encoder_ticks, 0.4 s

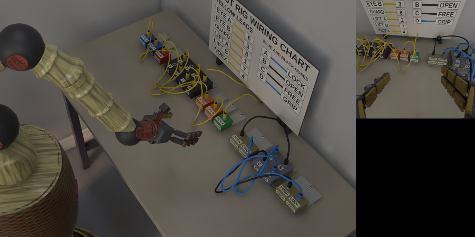R joints 5 -21 80 92 -62 -35 -150, 580 92 194, 66 45 -60, 57 -82 2, 118. Torso joints 310. Base. Camera 378 -916 1502, 11 62 -78, 99 -17 1
2107,1813,2961,3100,1343,1651,340,118,310,0,0,2048

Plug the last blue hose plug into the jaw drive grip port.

2106,1814,2958,3103,1338,1649,344,132,310,0,0,2048
